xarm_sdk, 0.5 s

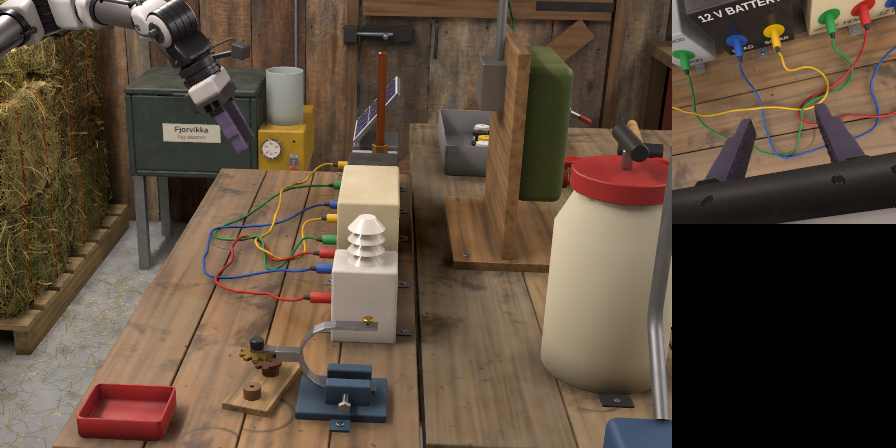R 737 107 188, 50 -2 -86, -4 -100 0, 60. Camera 917 -1412 605, -1 94 -35, 100 2 1
arm.set_servo_cartesian([737.0, 106.9, 188.4, -179.9, -30.3, -2.5])
arm.set_gripper_position(467)

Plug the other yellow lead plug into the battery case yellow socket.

finish()
